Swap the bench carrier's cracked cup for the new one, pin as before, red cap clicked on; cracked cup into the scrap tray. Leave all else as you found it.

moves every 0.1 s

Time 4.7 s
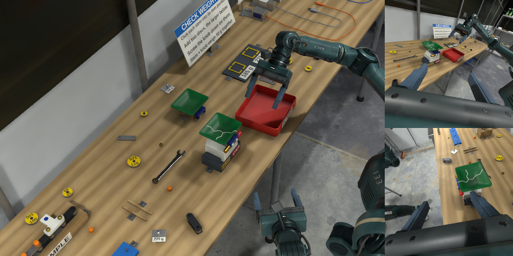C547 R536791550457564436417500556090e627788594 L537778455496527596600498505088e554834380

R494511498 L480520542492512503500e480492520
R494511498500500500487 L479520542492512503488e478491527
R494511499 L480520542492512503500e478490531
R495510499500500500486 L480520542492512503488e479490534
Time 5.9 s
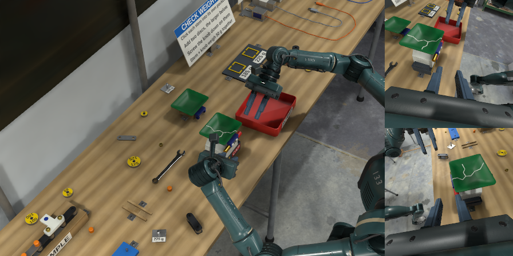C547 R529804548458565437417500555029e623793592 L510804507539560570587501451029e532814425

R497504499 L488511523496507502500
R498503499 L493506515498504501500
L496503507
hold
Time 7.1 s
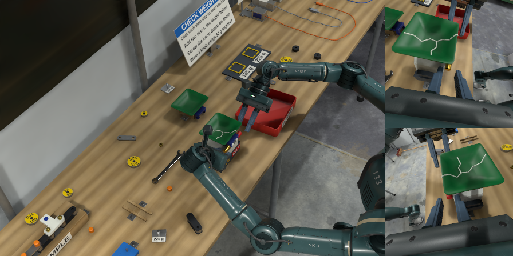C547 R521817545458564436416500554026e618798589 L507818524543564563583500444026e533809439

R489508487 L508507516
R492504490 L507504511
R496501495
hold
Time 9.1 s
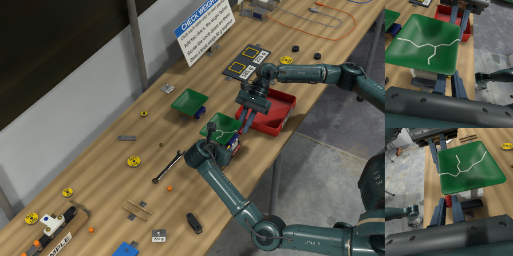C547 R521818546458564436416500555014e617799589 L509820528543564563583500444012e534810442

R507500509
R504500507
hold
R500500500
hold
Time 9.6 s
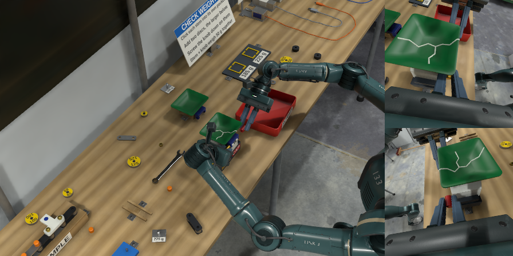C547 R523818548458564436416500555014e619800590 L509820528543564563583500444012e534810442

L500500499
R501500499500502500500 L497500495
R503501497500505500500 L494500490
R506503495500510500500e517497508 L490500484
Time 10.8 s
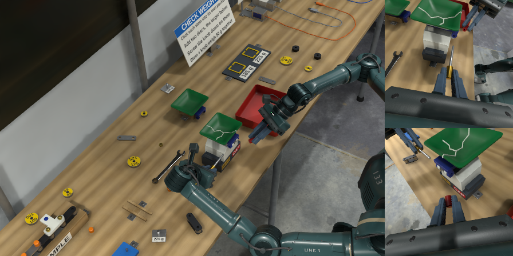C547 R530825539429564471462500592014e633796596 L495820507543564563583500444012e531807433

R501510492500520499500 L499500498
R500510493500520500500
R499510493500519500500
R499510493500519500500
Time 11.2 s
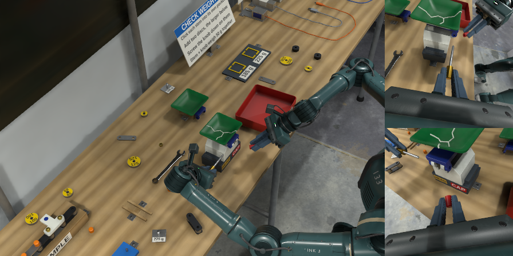C547 R530829536424565492489500599014e627799593 L495820507543565563583500444012e531807432

R500510493500519500500
R501510493500518500500
R501509494500516500500
R500506495500512500500e482502490
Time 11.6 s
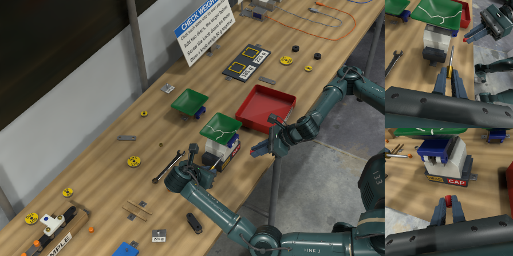C547 R530833533424564511514500599014e618803588 L495820507543565563583500444012e531807432

R500503497500508500500
R500501499
hold
hold
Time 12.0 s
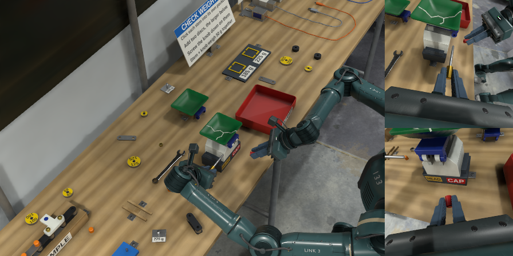C547 R530834533425564515519500598014e615803586 L495820507543565563583500444012e531808432

R500507499
R500514499
R500519500
R500520500
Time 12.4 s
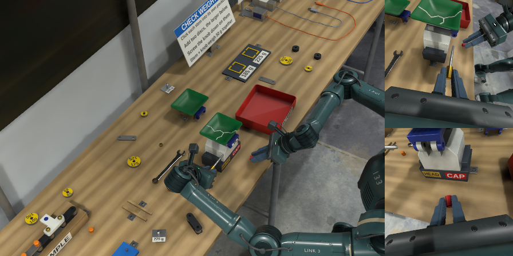C547 R530840533425564515519500598014e615806586 L495820507543565563583500444012e531808432

R500516500
R500510500
hold
hold
hold
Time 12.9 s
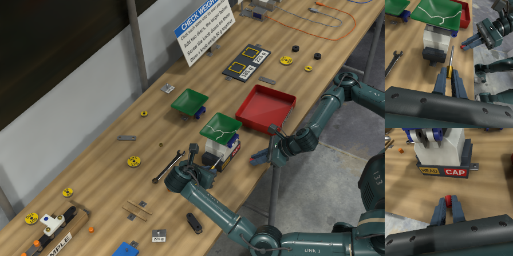C547 R530842532424564515519500598014e616808586 L496820507543565563583500444012e531808432

R500503500
R500502500500500499512
hold
hold
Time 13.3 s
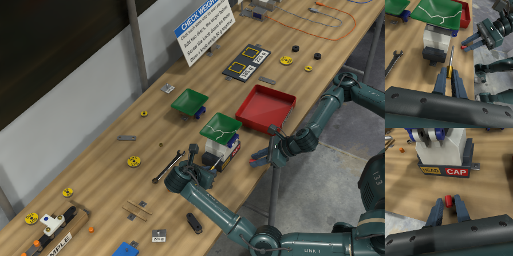C547 R530842532424564515519500598025e615809586 L495820506543564563583500444012e531808432

hold
R500501502
R500495502
R500486502500502499512
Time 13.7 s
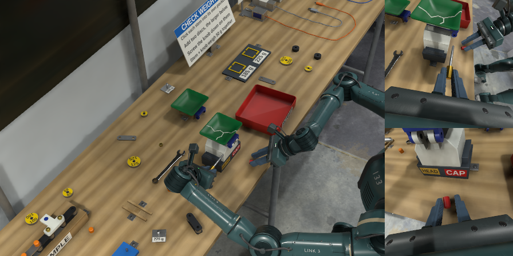C547 R530841532425564515519500598026e615808586 L495820507543565563583500444012e531808432

R497472499499505499500
R493462496499509499521e479481490
R489461494499513499500e470478482
R488465493500517498516e466478477
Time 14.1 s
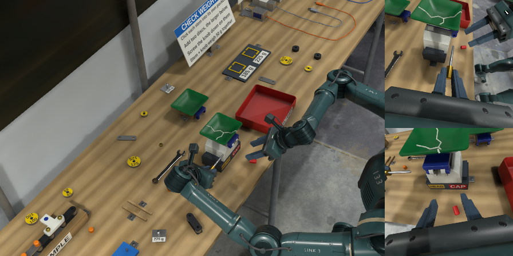C547 R527826531429566526534501594055e607801582 L496820507543565563583500444012e531807432

R488468493500518497500
R489471493499516498506e472477474
R492479495499512499500e482477482
R495487498500507499500e490481488
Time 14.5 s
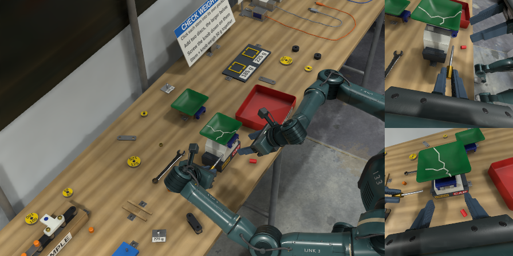C547 R523815528438568539553500585066e596791571 L495820507543564563583500444012e531807432

R497494499500503500500
R499498500500501500500
hold
hold
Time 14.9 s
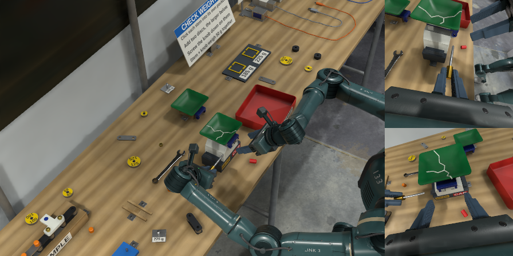C547 R522814528439568540555499584066e594789570 L495820507543565563583500444012e531807432

hold
hold
hold
R495500503
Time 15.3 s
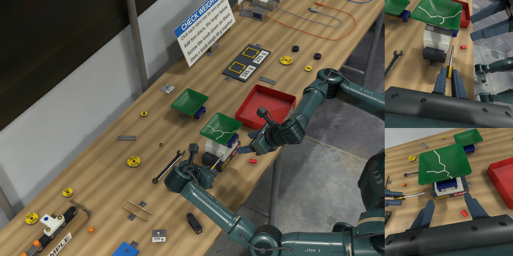C547 R522814528439568540555500584066e594789570 L495820507543565563583500444012e531807432

R490501507
R484502512
R480504514
R482505512
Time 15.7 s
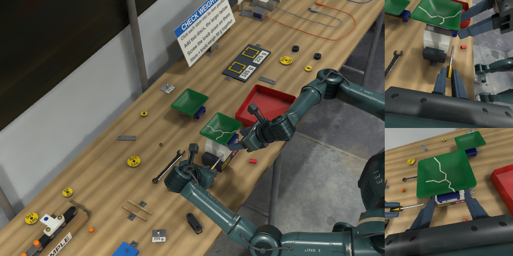C547 R515815533439568540555499584066e594789570 L495820507543565563583500444012e531807432

R488504508500500501500
R495502504
hold
hold
hold
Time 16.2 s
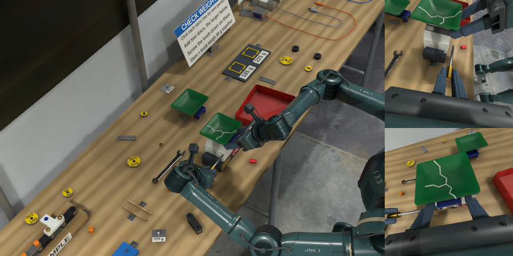C547 R513816535439568540555500584066e594790570 L495820507543565563583500444012e531807432

R500500500500501500460
R500500500500501500460
R500500500500500500460
R500500500500499500460
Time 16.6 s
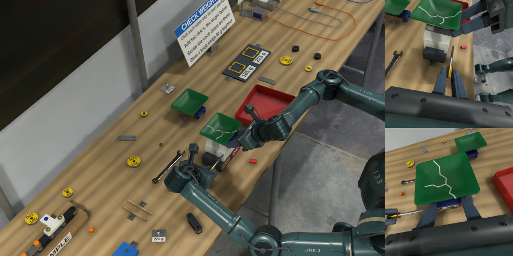C547 R513816535439568541555500583049e594790570 L495820507543565563583500444012e531807432

R500500500500500500490
R500500500500500500490
R500497499500500500490
R500491499
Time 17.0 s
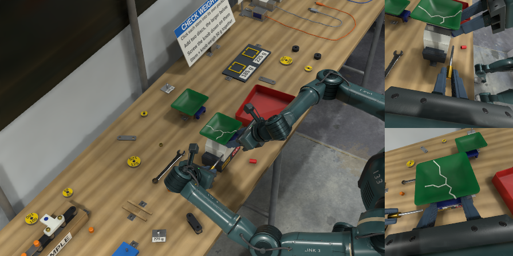C547 R513816535439568541555500583049e594790570 L495820507543565563583500444012e531807432

R501483501
R503476503499499500500
R510480512499498499500
R521495525499497497500
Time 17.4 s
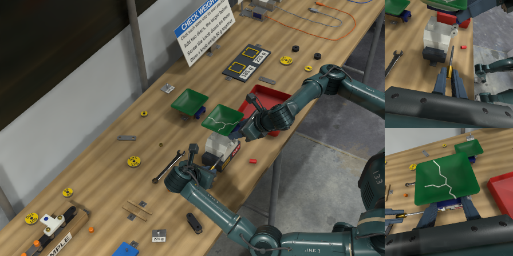C547 R516808538439569539553500585049e596786572 L495820507543564563583500444012e531807432

R529507535498495496500
R532513539498495496500
R532513538498495496500
R532514538498494495500
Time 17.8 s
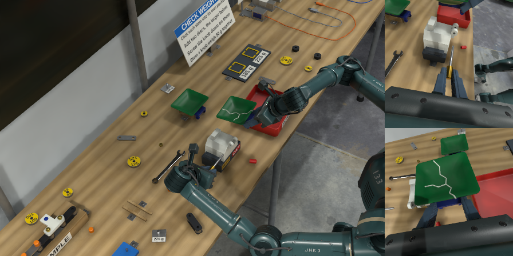C547 R529813555440574532546500589049e613790586 L495820507543564563583500444012e531807432

R532514538498494495500
R532514537498495496500
R532513537498495496500
R532513538498495496500
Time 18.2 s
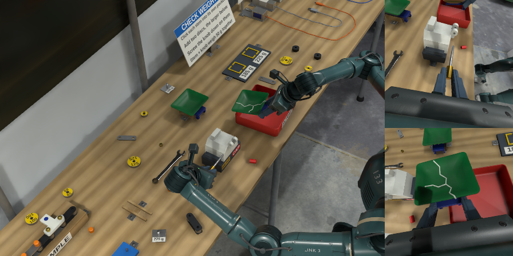C547 R543819571443579524539500592049e634793596 L495820507543564563583500444012e531807432

R531513537498495496500
R528512534499495496500
R522509526499496497500
R515506517499498498500
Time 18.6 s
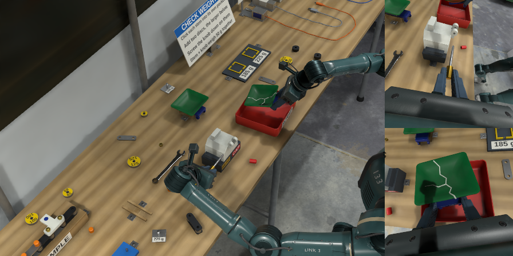C547 R554824585446582519532500595049e652794599 L495820507543564563583500444012e531807432

R508503510
R503501504500500499500
hold
hold
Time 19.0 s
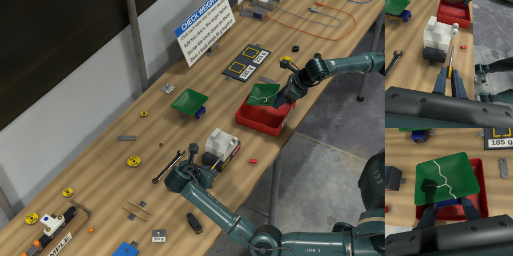C547 R555824586447583518532500595049e655794599 L495820507543565563583500444012e531807432

R500505500
R500513501500499500500
R500524502
R500530502
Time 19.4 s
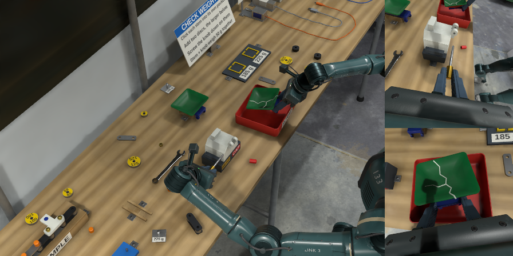C547 R555832587447583518531500595049e656796599 L495820507543565563583500444012e531807432

R501529502500500501500e507504500
R501522501
R500513500
R500508500
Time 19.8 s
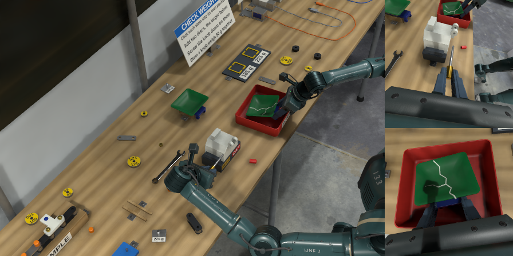C547 R555840587446582518531500595049e657798599 L495820507543565563583500444012e531808432

R500504500
hold
hold
hold
R500504500500500499514
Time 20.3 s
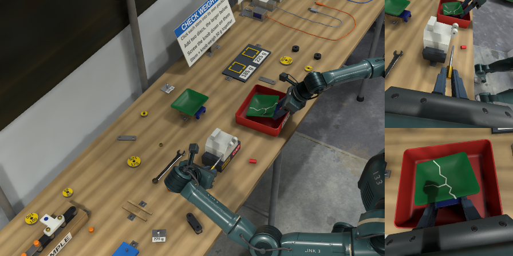C547 R555840587446582518531500595050e657798599 L496820507543564563583500444012e531808432

hold
hold
hold
R502497499
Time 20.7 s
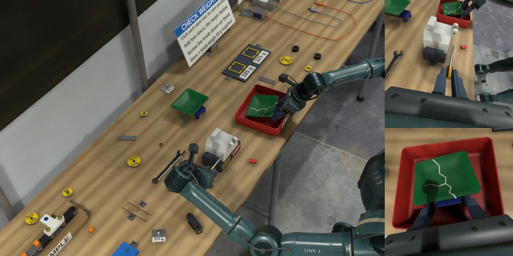C547 R555841587446582518531500595063e657798599 L495820507543565563583500444012e531808432

R505492498
R510485497
R515477496
R510470495499500500503
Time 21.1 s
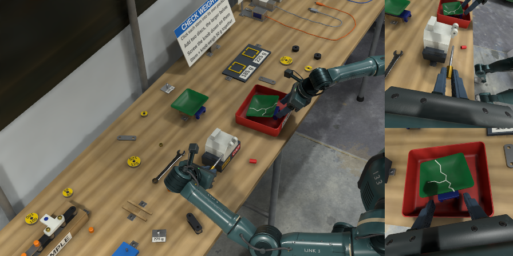C547 R560833586446582518531500595063e660796599 L495820507543564563583500444012e531808432

R499465497500501500500
R481471498500502501500
R463483500500504501500
R452492501501505501500
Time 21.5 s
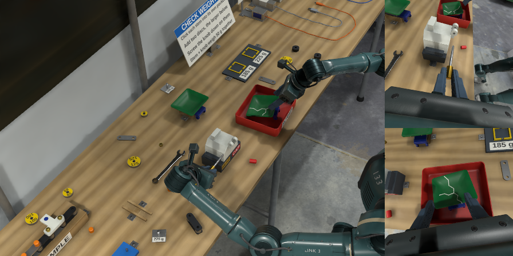C547 R549823585446582520535500594066e651794599 L496820507543565563583500444012e531808432

R449496501501506501500e449497494
R448498501501506502500
R448500501501506502500
R449505501501506502500
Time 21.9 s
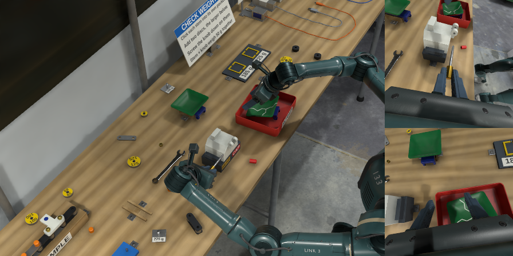C547 R527822585447581526543500590066e629794595 L495820507543565563583500444012e531808432

R450508502501506502500
R450512502501505502500
R450515501502505502500
R454516501502505502500
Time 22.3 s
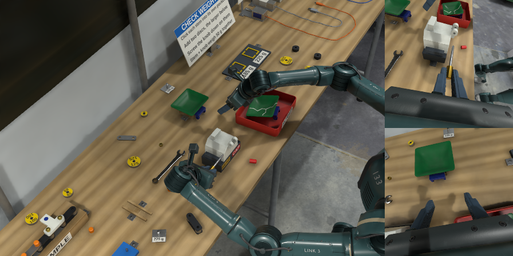C547 R505827585447579531550499586066e610795584 L495820507543565563583500444012e531808432

R457515501501505502500
R466512502501504502500
R476509501501503502500
R487505501
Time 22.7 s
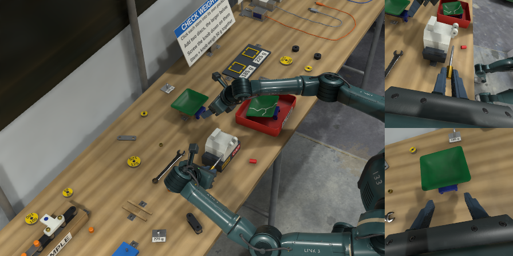C547 R492832585447578534555500584066e597796573 L495820507543565563583500444012e531808432

hold
hold
hold
hold
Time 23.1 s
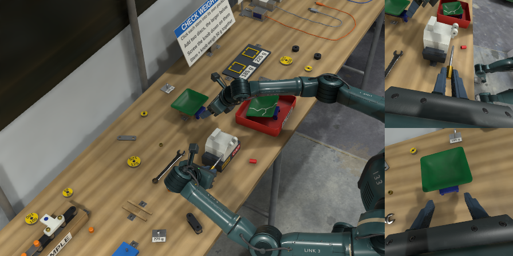C547 R492832585447577535555500584066e596796571 L495820507543565563583500444012e531808432

R496504504
R492509507
R488513509500500499500
R486515511
